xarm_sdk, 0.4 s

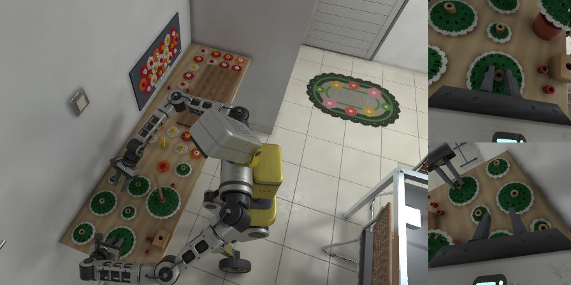R 565 41 101, 36 61 -71, 86 -52 0, 40. L 529 262 40, -12 -70 -71, -98 18 0, 23. Base. Camera 127 577 1288, 2 -57 -82, -100 -7 3
right.set_servo_cartesian([565.1, 40.9, 100.7, -179.6, -44.8, 58.7])
right.set_gripper_position(306)
left.set_servo_cartesian([529.3, 262.5, 39.9, -179.7, -44.9, -100.5])
left.set_gripper_position(177)
base.move(0.0, 0.0, 0.0)

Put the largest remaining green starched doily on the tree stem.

right.set_servo_cartesian([637.7, 77.2, 81.0, -180.2, -45.1, 51.1])
left.set_servo_cartesian([529.4, 262.4, 41.3, -179.8, -44.9, -100.4])
left.set_gripper_position(172)
